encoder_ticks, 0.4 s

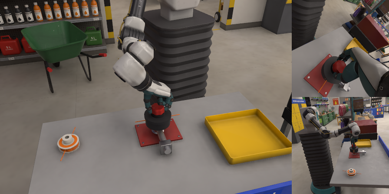R joints 36 28 71 63 -113 -89, 480 -347 117, 0 0 -100, -7 100 0, 38, tips 17 19 125, 25 71 125, 4 73 125, -10 42 59, -21 41 53. Torso joints 453. Base. Camera 1110 -629 638, -77 29 -56, 38 93 -3
2463,2367,2852,2765,761,1037,38,17,19,125,25,71,125,4,73,125,-10,42,59,-21,41,53,453,0,0,2048

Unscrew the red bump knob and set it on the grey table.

2355,2420,2996,2809,924,1296,57,15,10,124,24,82,125,5,81,125,-10,42,62,-21,41,56,453,0,0,2048
